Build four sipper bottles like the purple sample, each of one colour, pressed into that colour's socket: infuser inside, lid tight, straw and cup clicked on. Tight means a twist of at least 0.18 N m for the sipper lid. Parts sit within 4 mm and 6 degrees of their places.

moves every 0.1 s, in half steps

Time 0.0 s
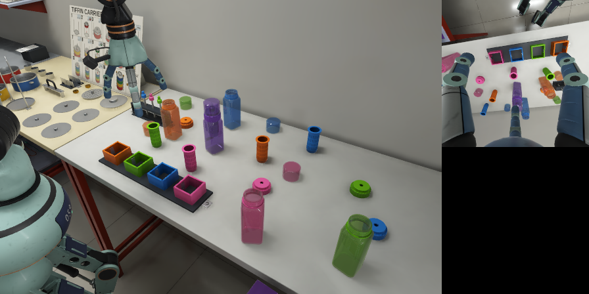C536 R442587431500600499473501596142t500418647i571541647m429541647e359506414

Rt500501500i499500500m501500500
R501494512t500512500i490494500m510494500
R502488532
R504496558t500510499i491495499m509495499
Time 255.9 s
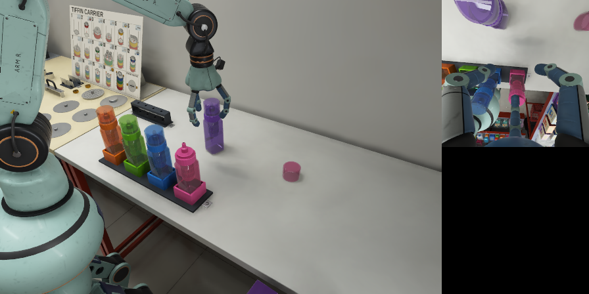C536 R486613447499600500549501413076t500454647i539523647m460523647e411513421

R605540486
R605542486
R603542486
R603544486
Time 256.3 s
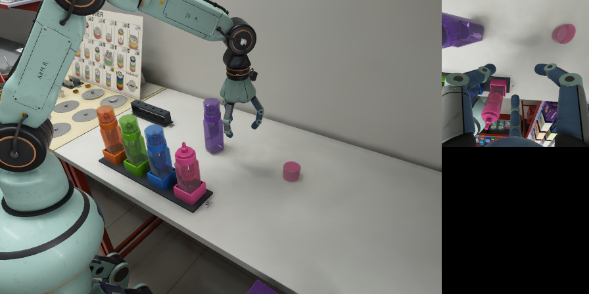C536 R508621445499600500549501413076t500454647i539523647m460523647e431525424

R603548486
R603552486
R599554489
R597560487
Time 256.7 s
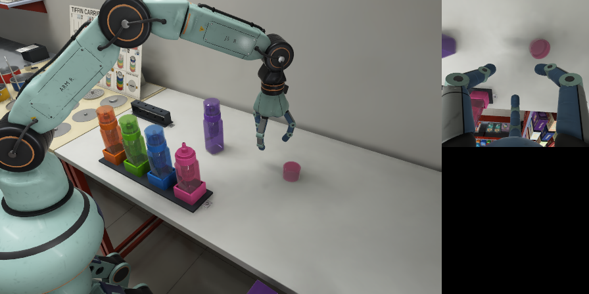C536 R530632443499600500549501413076t500454647i539523647m460523647e450543424

R589564488
R567570490
R544564495
R522540498
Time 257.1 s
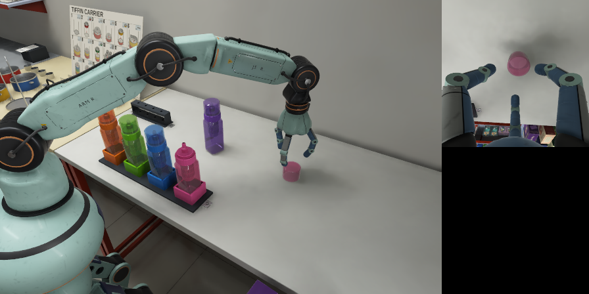C536 R545646441499600500549501413076t500454647i539523647m460523647e462563423

hold
R500502500
hold
hold
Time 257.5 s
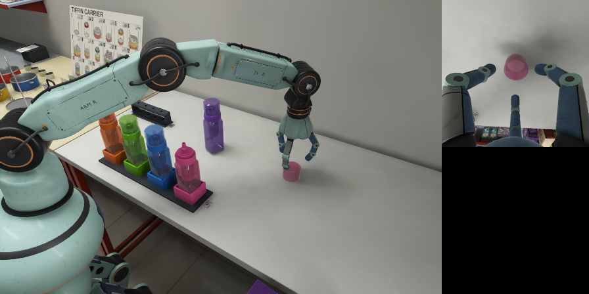C536 R545648441499600500549500413076t500454647i539523647m460523647e463565423

hold
R502500500
hold
R502500500
hold
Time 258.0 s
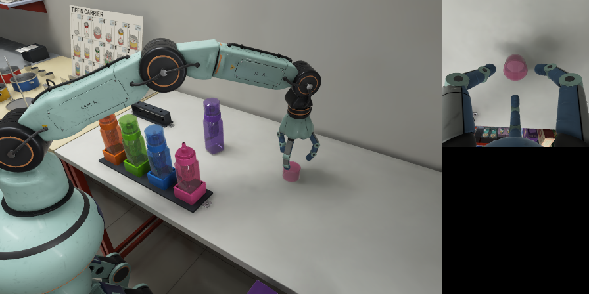C536 R546647441500600500549500413076t500454647i539523647m460523647e463565423

hold
R500528502
R500554504
R500560504
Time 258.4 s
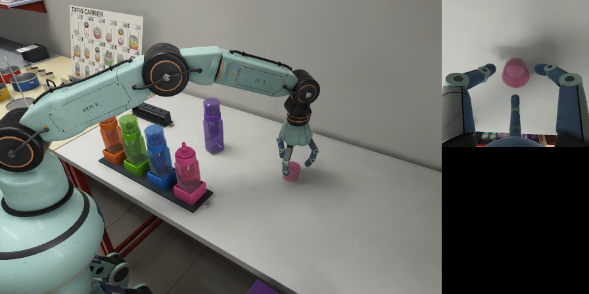C536 R546655441499600500549500413076t500454647i539523647m460523647e464568424

R500548502
R500530500
hold
hold
hold
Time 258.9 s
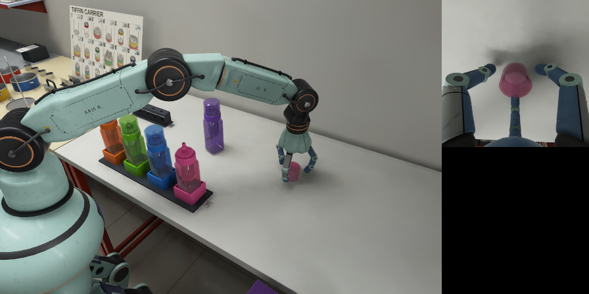C536 R546660441500600500549500413076t500454647i539523647m460523647e465571424

Rt500512500i490494500m511494500
hold
Rt500512500i489494500m511494500
Rt500502499i498499499m502499499
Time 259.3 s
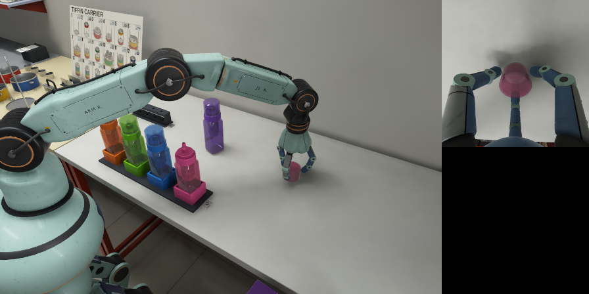C536 R546660441500600500549500413054t500466647i530518647m470517647e465571424

Rt500506499i493496498m507496498
Rt500512497i486491495m515491495
Rt500518494i479487491m522487491
hold
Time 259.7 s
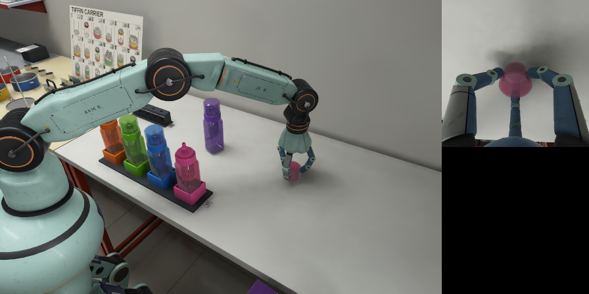C536 R546660441500600500549500413048t500468646i528516646m473516646e465571424

R496484500i480489492m520489492
R492456499
R477432495
R456420489
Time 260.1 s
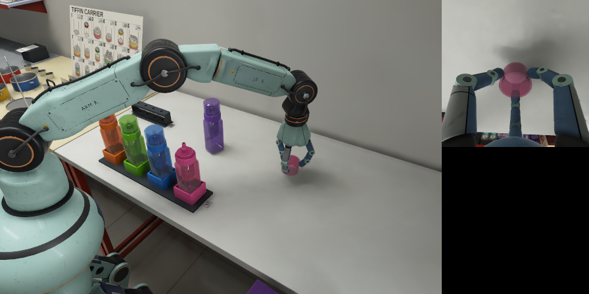C536 R544652441500600500549500413047t500469646i528516646m473516646e462563424

R438420485
R428426482
R422432483
R417436481
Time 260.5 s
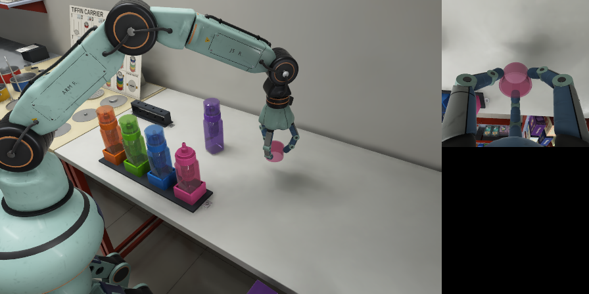C536 R529635437500600500549500413047t500469646i528516646m473516646e449541422

R415440481
R415442481
R413442482
R411444480
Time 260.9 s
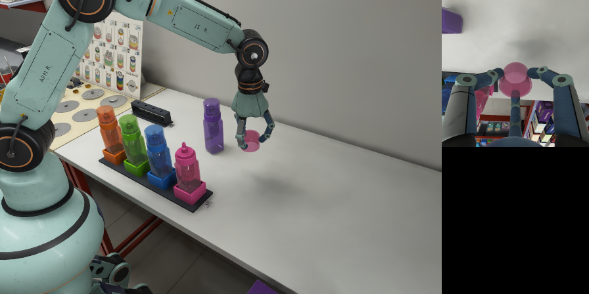C536 R511622433501600500549500413047t500469646i528516646m473516646e431524419

R411446480
R411448480
R411452480
R409454478
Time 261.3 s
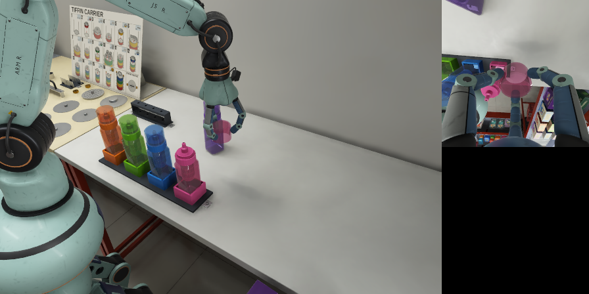C536 R491611428501600500549500413047t500469646i528516646m473516646e412513416

R409460478
R407470478
R422492483
R448520488
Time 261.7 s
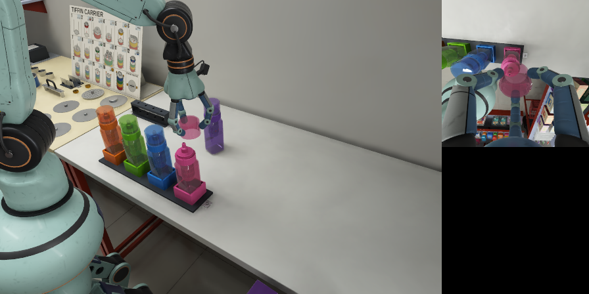C536 R472605423501600500549500413047t500469646i528516646m473516646e393507414

R475528493
R492516497
R498504500
hold
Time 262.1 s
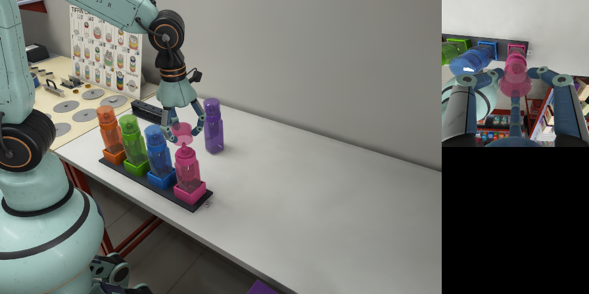C536 R469609422500600500549500413047t500469646i528516646m473516646e391507414

Ri480490492m519488491
R502512500
R502536498
R500544498
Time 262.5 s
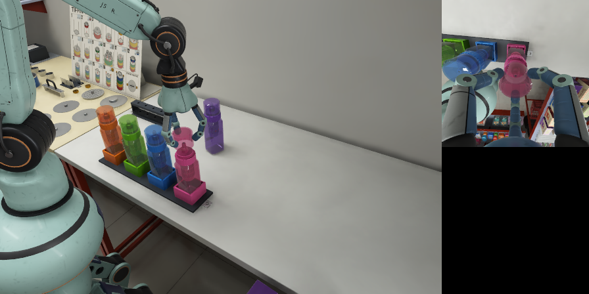C536 R469614422499600500549500413047t500469646i527517646m473516646e394507414

R500534500
R500522500
R500516500
R500516500i481488492m520488491
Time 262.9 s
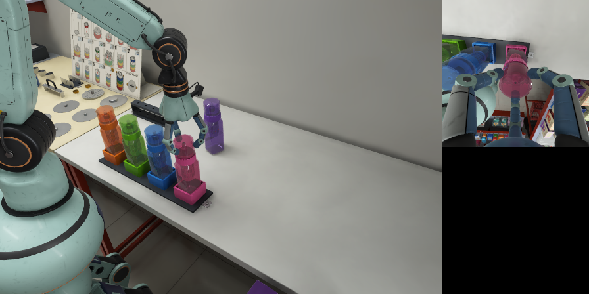C536 R469619422499600500549500413047t500469646i527517646m472516646e397508414

R500518500
R500518500
R500522500
R500522500
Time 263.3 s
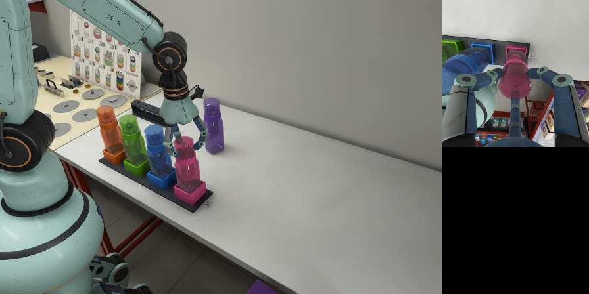C536 R469620422500600500549500413047t500469645i527516645m472516645e398508414

R500520500500502500500
hold
hold
R500506500
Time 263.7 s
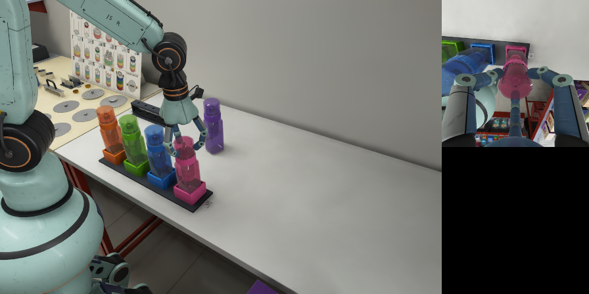C536 R469620422500600501549500413047t500469645i527516645m473516645e398508414

R500494500
R500494500
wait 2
R502500500t500508498i490494497m510494497
Rt500499500i499500500m500499500
R500476500t500498500i502501500m498501500
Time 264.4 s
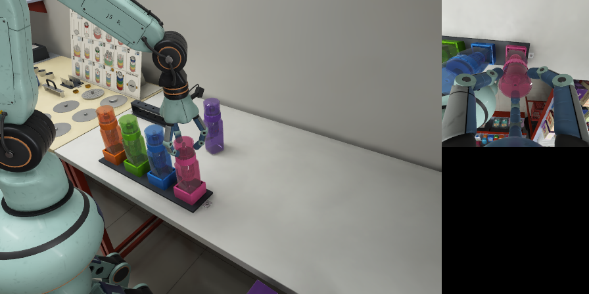C536 R469620422500600500549500413049t500467646i528516646m472516646e397508414

R500444500t500496500i504502500m497502500
R500416500t500490500i510505500m492505500
R498408500t500486500i512507500m488507500
R500426500t500489500m490506500
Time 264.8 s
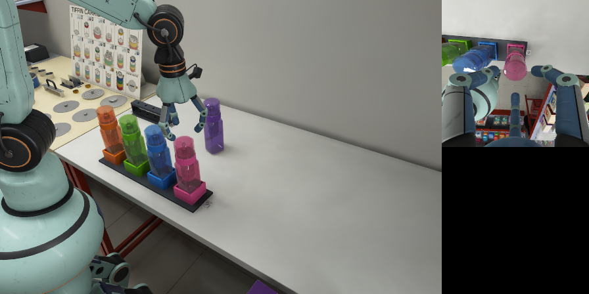C536 R469604422500600500548500412068t500457646i536521646m464521646e389506413

R500452500i505503500m494503500
R500478502t500499501
R500494502
R500500500500498500500
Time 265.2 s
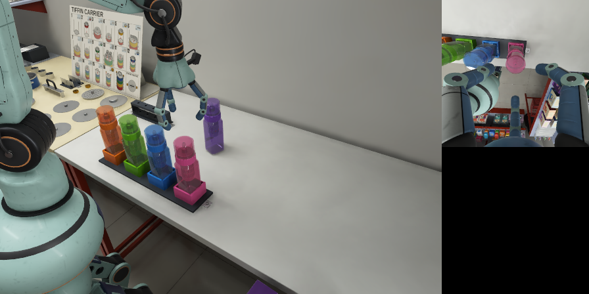C536 R469597422500600500548500412079t500452647i541524646m459524646e387506413

hold
hold
hold
hold
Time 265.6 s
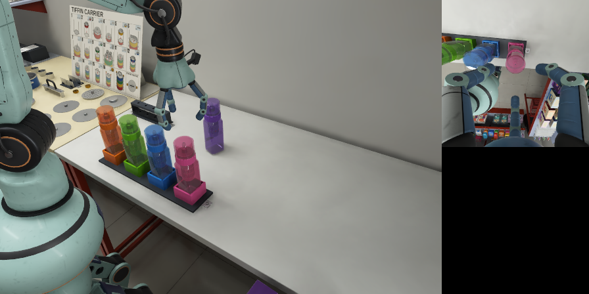C536 R469597422500600500549500413079t500452647i541524646m459524646e387506413

hold
hold
hold
hold
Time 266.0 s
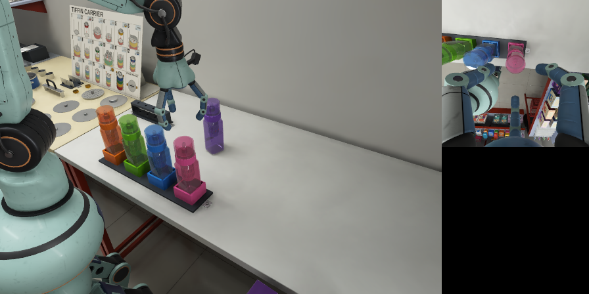C536 R469597422500600500549500413079t500452647i541524646m459524646e387506413

done
